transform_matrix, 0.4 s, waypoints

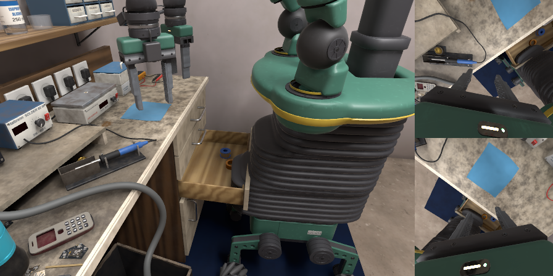R 442 27 471, 0 0 -100, 73 -68 0, 62. L 443 295 482, -1 0 -100, -80 -60 0, 62. Base. Camera 244 833 713, 12 -85 -52, -99 -12 -2
right matrix: 0.685 0.729 -0.004 0.442 0.729 -0.685 0.002 0.027 -0.001 -0.004 -1.000 0.471; gripper: 0.062
left matrix: 0.605 -0.796 -0.005 0.443 -0.796 -0.605 0.004 0.295 -0.006 0.002 -1.000 0.482; gripper: 0.062
base: 0.000 0.000 0.000

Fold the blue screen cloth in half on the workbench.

right matrix: 0.458 0.889 0.001 0.462 0.889 -0.458 0.002 0.023 0.002 0.000 -1.000 0.447; gripper: 0.049
left matrix: 0.332 -0.943 0.000 0.467 -0.943 -0.332 -0.002 0.224 0.002 0.001 -1.000 0.454; gripper: 0.049
